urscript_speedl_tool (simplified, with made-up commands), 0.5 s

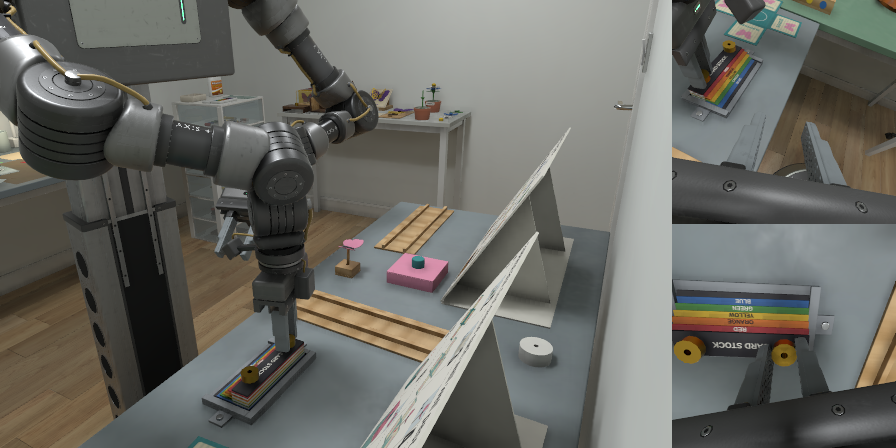R -89 435 645, -1 100 0, 24 0 97, 24. L -189 355 791, -25 58 -78, -95 0 30, 38. Base. Camera 487, -1 37 93, 100 3 0

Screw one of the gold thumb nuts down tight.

right: speedl(in_tool([0.001, 0.000, 0.000, 0.00, 0.00, 1.24]), a=5)
right: rq_move(176)
left: speedl(in_tool([0.000, 0.000, 0.000, 0.00, 0.00, 0.00]), a=5)
left: rq_move(167)
set_base([0.000, 0.000, 0.000])
